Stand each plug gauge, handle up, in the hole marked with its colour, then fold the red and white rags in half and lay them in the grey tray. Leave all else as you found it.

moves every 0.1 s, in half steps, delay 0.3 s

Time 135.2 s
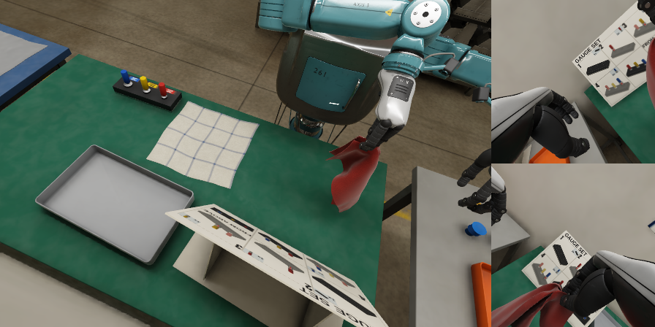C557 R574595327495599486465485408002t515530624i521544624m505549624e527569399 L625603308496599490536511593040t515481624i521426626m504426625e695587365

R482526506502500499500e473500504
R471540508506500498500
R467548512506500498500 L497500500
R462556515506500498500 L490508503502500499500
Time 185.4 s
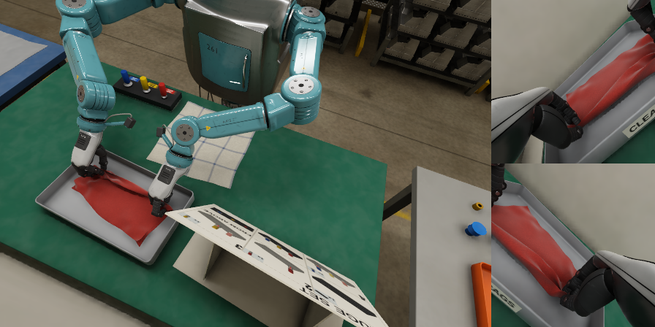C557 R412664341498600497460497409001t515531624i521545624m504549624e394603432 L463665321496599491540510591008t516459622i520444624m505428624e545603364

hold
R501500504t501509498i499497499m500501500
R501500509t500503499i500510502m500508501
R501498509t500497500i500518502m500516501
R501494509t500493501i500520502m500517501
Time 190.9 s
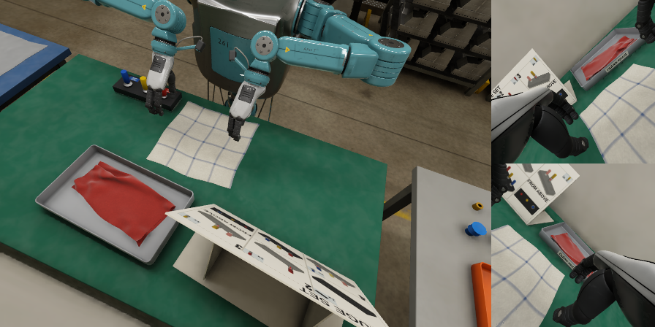C557 R457637388499600500467499406060t515509625i521584625m504584625e399585445 L511637369500600499533501594036t515479624i521428625m505428625e592585384

hold
hold
hold
hold
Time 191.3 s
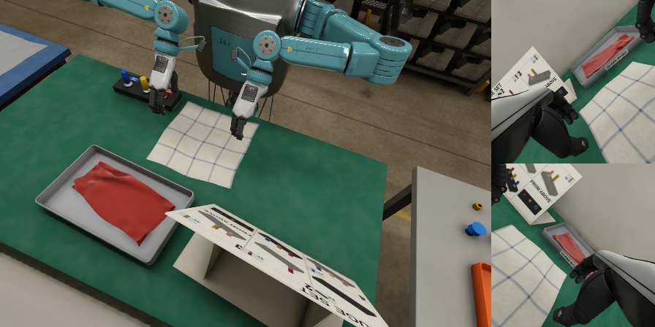C557 R457637388500600500467500406060t515509625i521584625m504584625e400585445 L511637369500600500533500594036t515479624i521428625m505428625e593585385

hold
R498518501t500498500i500502500m500502500 L500518500t500504500i500495500m500496500
R498540501 L498540501t500510500i500490500m500490500
R498564501 L497564502t500513500i500487500m500487500
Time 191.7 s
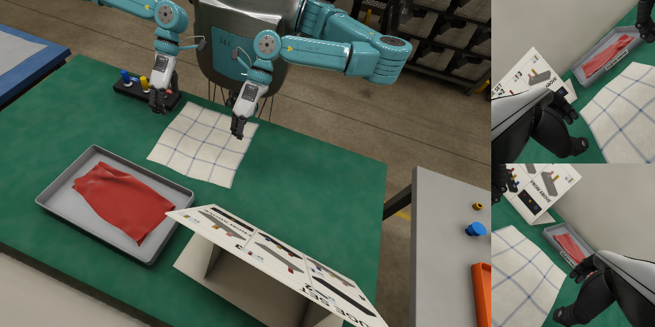C557 R457637388500600500467500406060t515509625i521584625m504584625e400585445 L511637369500600499533501594036t515479624i521428625m505428625e593585385

R498580504 L497578502
R498584504e498544494 L500582503e490540493
R497578502e501538494 L500578503e491536494
R500566500 L500568500e492534496
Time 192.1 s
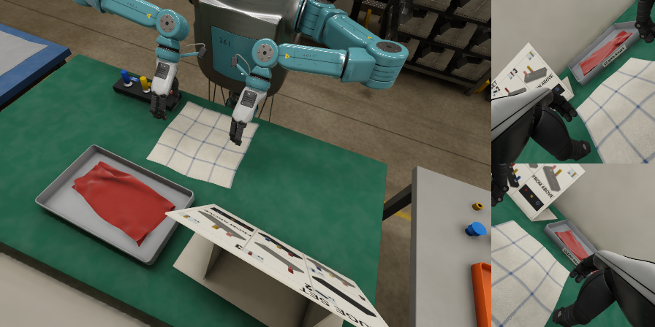C557 R457645388499600500467500406063t515508625i521586625m504586625e400589445 L511645370500600499533500594054t515487624i521419625m505419625e592589384

R501554502 L500554500500500500500
R501538502 L501536502
R500524500 L501524502
R500512500
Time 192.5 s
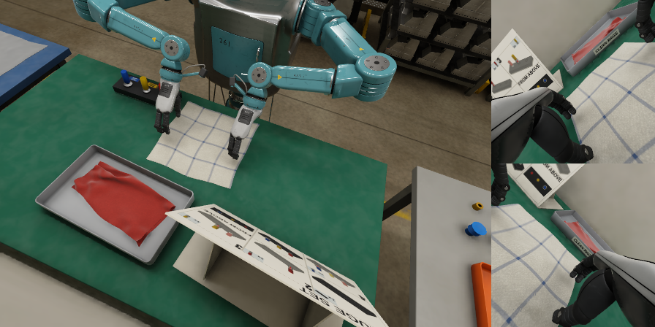C557 R456661389499600500467500406064t515507625i521586625m504586625e400598443 L511661370500600500533500594063t515492624i521414625m505414625e590598383

R500504500
hold
Rm500501501 Lm499499500
Rt500502500i500498500m500498501 Lt501495500i500504500m499502500
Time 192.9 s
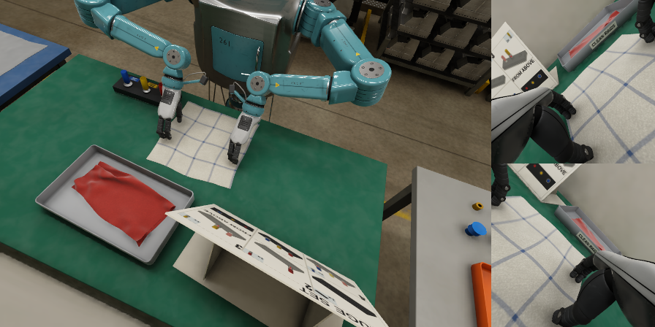C557 R456667389499600500467500406064t515507625i521586625m504585625e400601443 L511667370500600499533501594063t515492624i521414625m505414625e590601383

R502502499t500504500i500495500m500495501 L497502500t501493500i500506500m500505500
R503502500m500495500 L496502501
R503502500i500495500m500495500 Lt500495500i500505500
Rt500504500i500495500m500495500 Lt500496500i500505500m500505500
Ri500495500m500495500 Lt500496500
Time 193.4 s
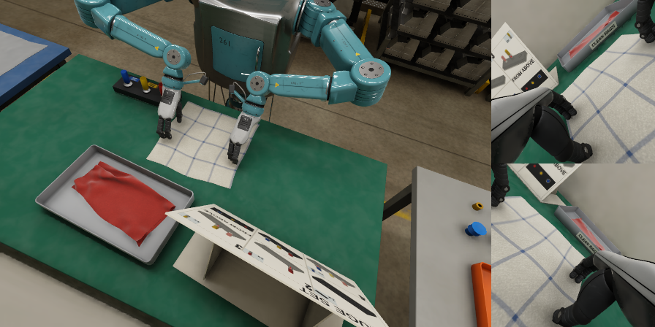C557 R456666389499600500467499406060t515508625i521583625m504584626e400601443 L511667370500600499533501594056t515488624i521419625m504415625e590601383

Rt501504500i500495500m500495500 Lt500496500i500505500m500505500
Rt501504500i500495500m500494500 Lt500496500m500505500
Rt501504500i500495500m500494500 Lt500496500i500504500
Rt500504500i500495500m500494500 L500502500t500496500i500504500m500505500
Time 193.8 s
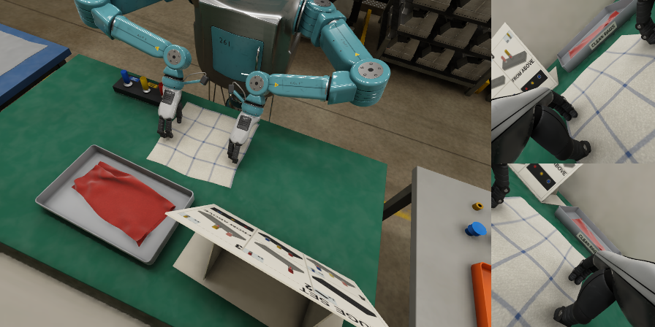C557 R457666389499600500467499406054t514510625i521578625m504581626e400601443 L510667370500600499533501594049t515485624i521423625m504418625e589601383

Rt500505500i500495500m500494500 Lt500496500i501504500m500505500
Rt500505500i500495500m500494499 Lt500496500i501504500
Rt500505500i500495500m500493499 Lt500496500i500504500m500505500
Rt500506500i500495500 Lt500496500i500504500m500505500
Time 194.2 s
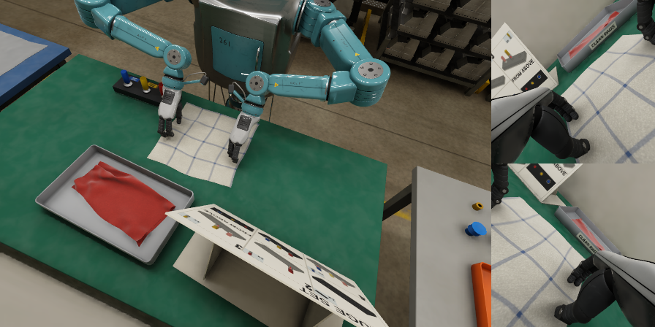C557 R457666389499600499467499406045t515514625i521571625m504577626e400601443 L510667370500600499533501594042t515482624i521429625m504421625e589601383

R500502500i500494500m500495500 Lt500496500i500504500m500505500
Rt500506500i500494500m500495500 Lt500495500i500504500m500505500
Rt500508499i500494499m500495500 Lt500495500i500504500m500505500
Rt501503499i500494499m500495500 Lt500495500i500504500m500506500
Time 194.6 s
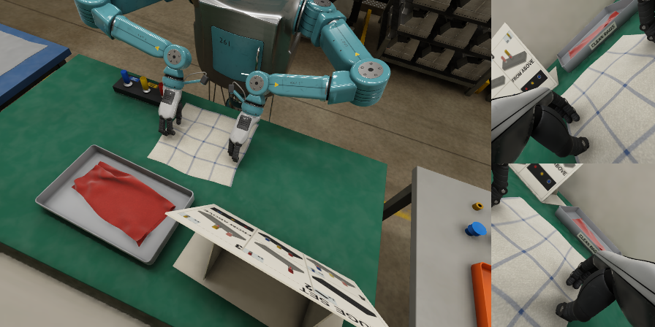C557 R457666389500600500467500406036t515517625i521565626m504570625e400601443 L510666370500600499533501594035t515479624i521433625m504424625e589601383

Ri500494500m500495500 Lt500495500i500504501m500506500
Rm500495500 Lt500494499i500504500m500506499
Ri500495500m500495500 Lt500494500i500505500m500501500
Ri500494500m500495500 Lt500495500i500507500
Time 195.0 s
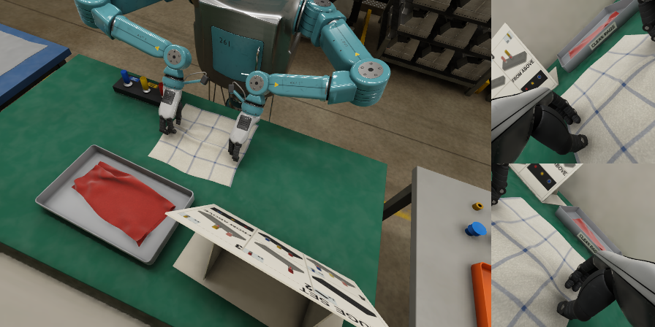C557 R457667389500600500467500406026t515520624i521557625m504564625e400601443 L510666370500600499533501594026t515474625i521439625m504428626e589601383

Ri500494499m500494500 Lt500496500m500499500
Ri500493498m500494499 Lt500495500
Rm500496499 Lt500495500i500503499
Rt500506500m500498499 Lt500495500
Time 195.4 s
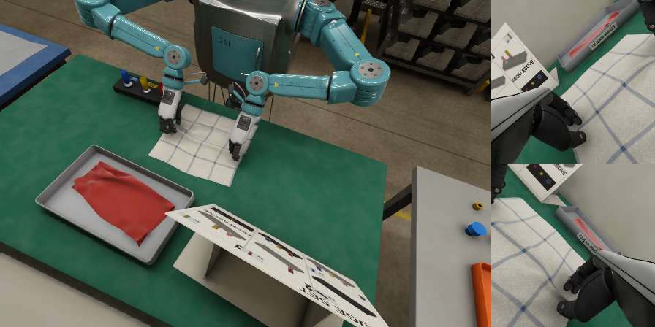C557 R457666389499600500467499406020t515520624i521552626m504559626e400601443 L510666370500600499533501594017t515468625i521442627m504430626e589601383

Rt500510499i499497499m500498499 Lt500495500
Rt501513498i499495498m501497498 Lt500495500
Rt501512498i499495498m501496499 Lt500495500
Ri500495498 Lt500494500
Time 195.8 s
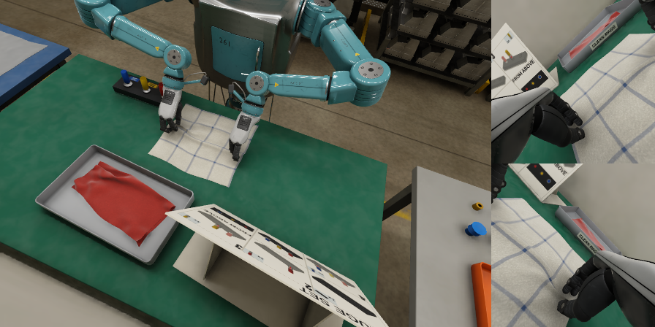C557 R457667389500600500467500406014t515522624i521547624m504555625e400601443 L510666370500600499533501594011t515463625i522443627m504430625e589601383

Rt500508498m500497500 Lt500495500
Rt500509498m500497499 Lt500495500
Rm500496499 Lt500498498i499507498m500502499
Rt500510498 Lt500493497i499512497m500505499
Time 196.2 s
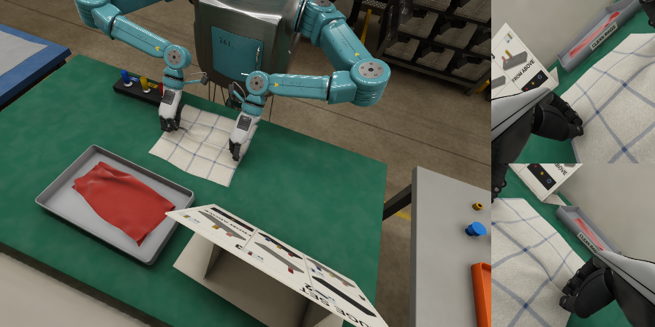C557 R457667389500600500467500406004t516529624i521544624m505552624e400601443 L510666370500600499533501594005t515457625i522443627m504430625e589601383

Lt501490496i499514496m500506499
hold
Rt500510498m500497499
R499492498 L500494503
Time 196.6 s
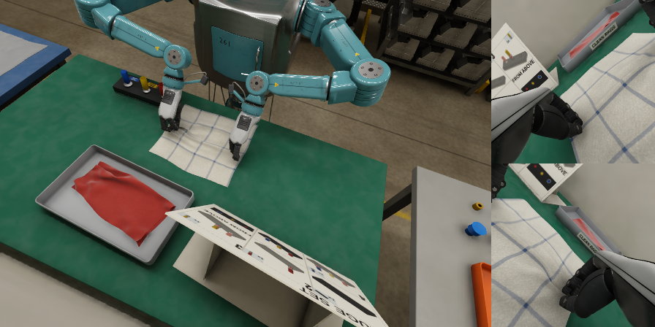C557 R457667389500600500467500406003t516529624i521544624m505550624e400601443 L510666370500600499533501594000t515454624i522445627m504433625e589601383

R499480498 L500480503t502491497i498511496
R500466500t500510497m500497499 L500464500
R501456502 L500456500
R501456502t500510497 L500456500
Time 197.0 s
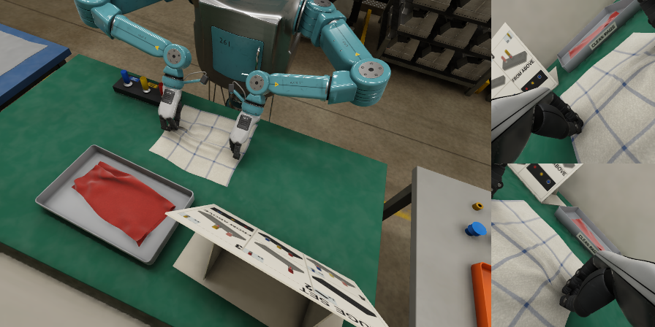C557 R457666389500600500467500406002t516530624i521545624m505549624e400601443 L510666370500600499533500594000t514453624i522447626m504436624e589601383

R500464500e500472503 L500464500e504474502
R500478500 L500476500t503493496i499510496
R500490500
hold
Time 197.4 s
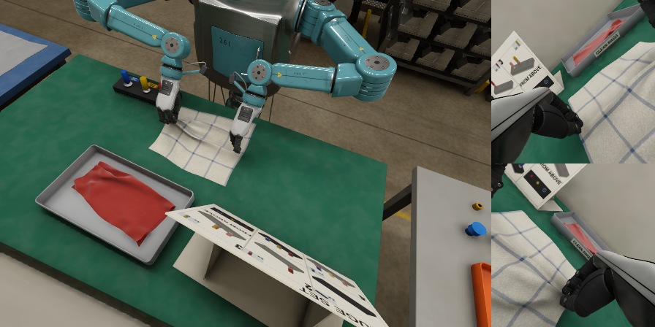C557 R457658389500600500467500406001t516530624i521545624m504548624e400597444 L510658371500600499533500594000t513453624i521447626m504436624e590597383

Lt502499500i499504499m500498501
hold
hold
hold
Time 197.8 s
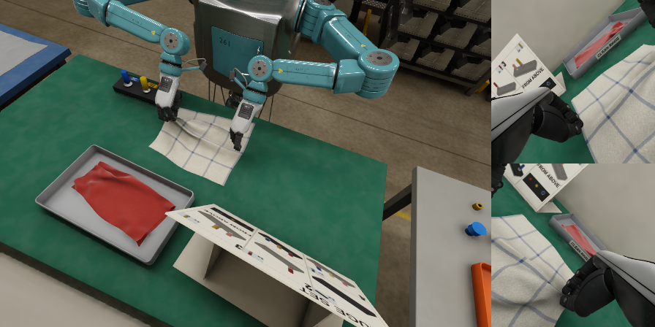C557 R457655389500600500467500406001t516530624i521545624m504548624e400594444 L510655371500600500533500594000t513454623i522448626m504436624e591594383

L499500498
L490498503500496500500t501502500i500498500m500497500
L482496506499490498500t501517502i501484502m500489501
R500500500 L486496505t501528501i502468501m500483500
Lt501529500i500468500m500483500
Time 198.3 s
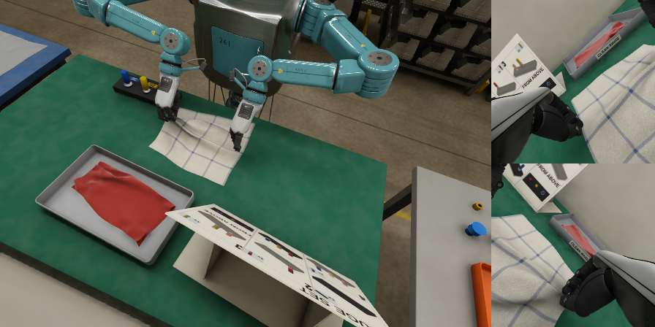C557 R457655389500600500467500406001t516530624i521545624m504548624e400594444 L510655370500600500533500594000t513456624i521448626m504435625e591594383

L500500500t500523498i499479497
hold
Lt501505500
Lt501501500i500499499
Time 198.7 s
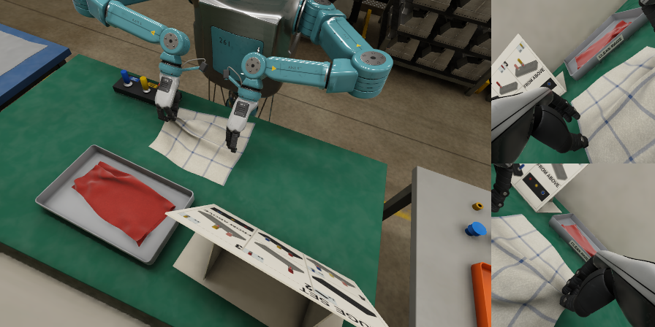C557 R457655389500600500467500406001t516530624i521545624m504548624e400594444 L508654371501600499529501596045t515481626i522423628m504418626e586594382

hold
hold
hold
L500520500
L500538500
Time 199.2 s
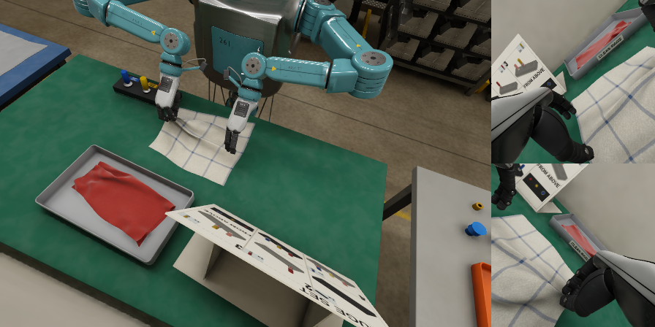C557 R457655389500600500467500406001t516530624i521545624m504548624e400594444 L508654371501600499529501596064t515492625i521414625m504414625e586594382

L500550500
L500550500
L500540500e496518498
L500526500e499508498
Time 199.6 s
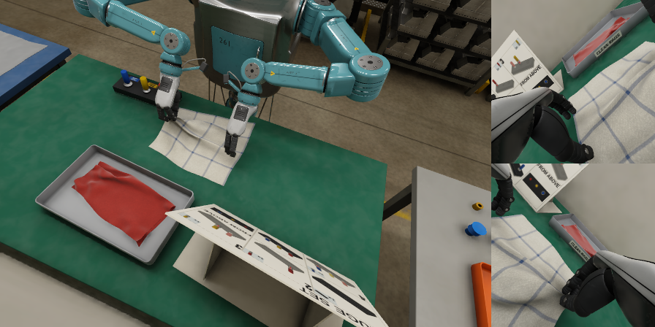C557 R457655389500600500467500406001t516530624i521545624m504548624e400594444 L508658371501600499529501596064t515492624i521414625m504414625e586596382

L500512500
hold
hold
hold
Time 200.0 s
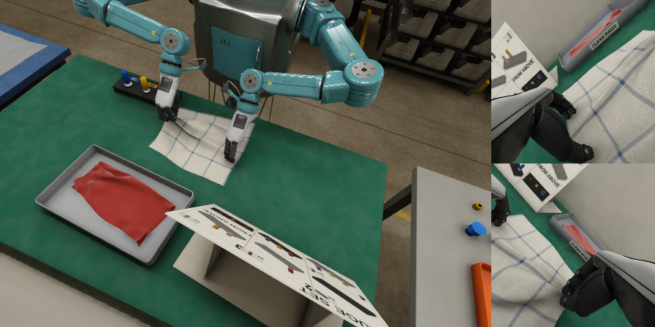C557 R457655389500600500467500406001t516530624i521545624m504548624e400594444 L508667371501600499529501596064t515492624i521414625m504414625e585600381

L498502501t500497500i500503500m501503500
L497502502t500495500i500506500m500505500
hold
L498502501t500495500i500505500m500505500
Lt500496500i500505500m501505500
Lt500496500i500505500m501505500
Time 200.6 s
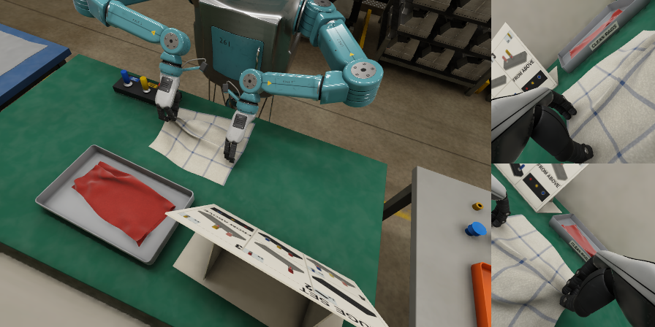C557 R457655389500600500467500406001t516530624i521545624m504548624e400594444 L508667371501600499529501596061t515491624i521417625m504415625e584601381

Lt500496500i500505500m500505500
Lt500496500i500505500m500505500
Lt500496500i500505500m500505500
Lt500495500i500505500m500505500
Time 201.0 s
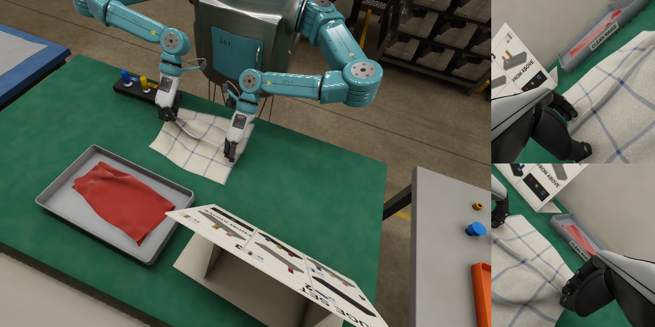C557 R457655389500600500467500406001t516530624i521545624m504548624e400594444 L507667371501600499529501596051t515487624i521424625m504419625e584601381

Li500505500m500505500
Lt500495500i500505500m500506500
Lt500495500i500505500
Lt500495500i500505500m500506500
